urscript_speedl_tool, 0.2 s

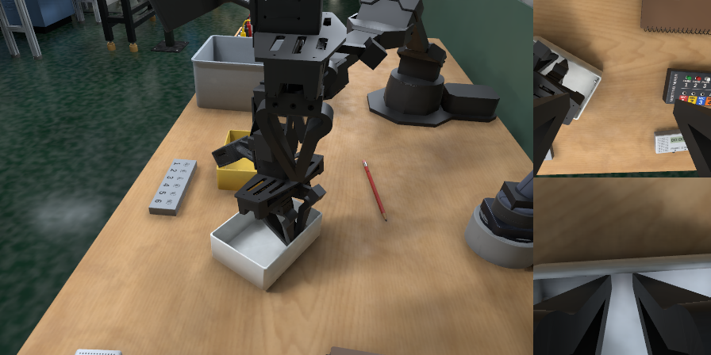R 43 399 401, 13 98 -17, -61 -5 -79, 14. L 32 184 296, 1 100 -5, -18 -4 -98, 66. Camera 427, 1 59 81, 100 -2 0

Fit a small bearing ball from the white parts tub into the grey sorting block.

speedl(in_tool([0.003, -0.006, 0.027, 0.01, 0.00, 0.02]), a=5) # right
rq_move(203) # right
speedl(in_tool([0.000, 0.000, 0.000, 0.00, 0.00, 0.00]), a=5) # left
rq_move(0) # left
